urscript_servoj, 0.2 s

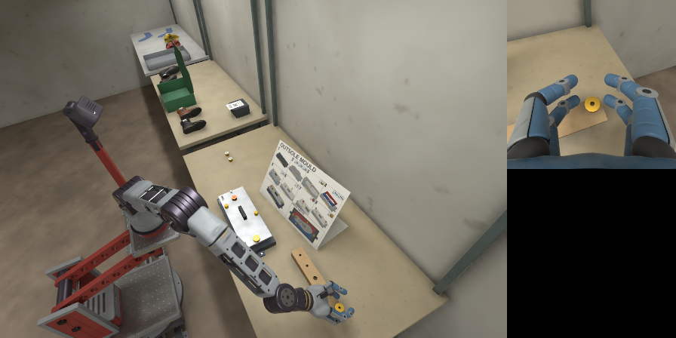R joints 61 60 67 79 36 -16, 839 -678 92, 78 -23 -58, -29 -96 -1, 38, tips 18 -27 147, 18 27 147, -18 27 147, -18 -27 147. Torso joints 378. Base. Camera 539 -878 1035, 22 68 -69, 91 -41 -11
servoj([1.0587, 1.0521, 1.1688, 1.3843, 0.6200, -0.2736])
rq_move(177)
set_thumb([0.018, -0.027, 0.147])
set_index([0.018, 0.027, 0.147])
set_middle([-0.018, 0.027, 0.147])
set_ring([-0.018, -0.027, 0.147])
set_torso([0.378])
set_base([0.000, 0.000, 0.0000])

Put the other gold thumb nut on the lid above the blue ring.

servoj([1.0596, 1.0679, 1.1708, 1.4081, 0.6175, -0.3037])
set_index([0.018, 0.027, 0.146])
